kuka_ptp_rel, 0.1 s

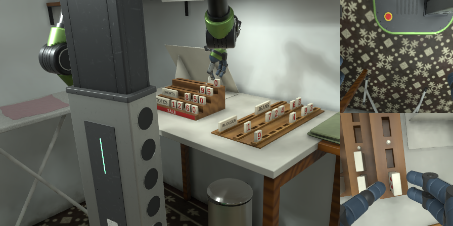R joints -21 32 63 29 -109 33, 610 61 1029, 27 25 -93, 95 -22 22, 26, tips 0 -22 145, 12 21 147, -12 21 147. L joints -4 -34 89 -1 -93 -1, 92 221 773, 2 -1 -100, -100 9 -3, 126, tips 0 75 145, 12 -74 147, -12 -74 147. Torso joints 816. Base. Camera -772 -704 1398, 75 57 -33, 59 -81 -7

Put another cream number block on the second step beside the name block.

R: PTP_REL {A1 0.00, A2 0.01, A3 0.12, A4 0.03, A5 -0.11, A6 0.08}
R: GRIP(25.9)
